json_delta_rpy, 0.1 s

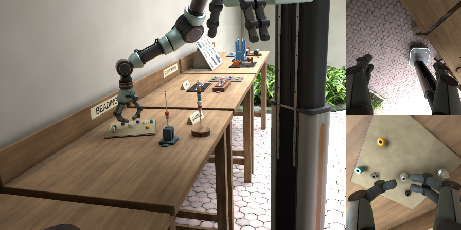R 337 -529 35, 0 0 -100, 98 20 0, 25, tips 0 -21 129, 12 20 130, -12 20 130. L 411 361 449, 0 0 -100, 0 -100 0, 126, tips 0 75 145, 12 -74 147, -12 -74 147. Base. Camera 819 946 501, -41 -87 -28, -90 44 -7

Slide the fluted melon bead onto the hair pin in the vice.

{"right": {"position": {"x": -0.2, "y": 0.1, "z": -6.8}, "grip": 0.19}}
